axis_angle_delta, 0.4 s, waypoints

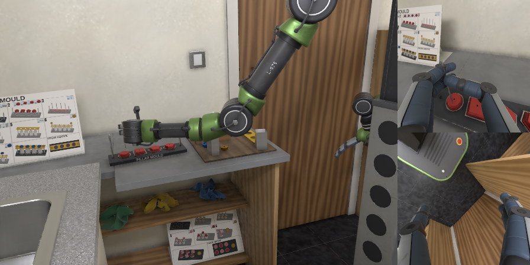R 179 -159 824, 26 16 -95, 72 62 30, 126, tips 0 -75 146, 12 74 147, -12 74 147. L 623 629 992, 96 18 -22, 15 -98 -13, 0, tips 0 -22 123, 12 -23 148, -12 -21 148. Base. Camera -605 881 1384, 86 -39 -33, -43 -90 -6

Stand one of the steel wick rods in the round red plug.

right position: 0.0 0.0 0.0; thumb: 0.0 0.0 0.0; index: 0.0 0.0 0.0; middle: 0.0 0.0 0.0
left position: 0.0 -0.1 0.1; rotation: 0.29 0.45 0.84 0.2; gripper: 0.0; thumb: 0.0 -0.2 -0.2; index: 0.0 0.3 -0.1; middle: 0.0 0.4 -0.1
base: 0.0 0.0 0.0
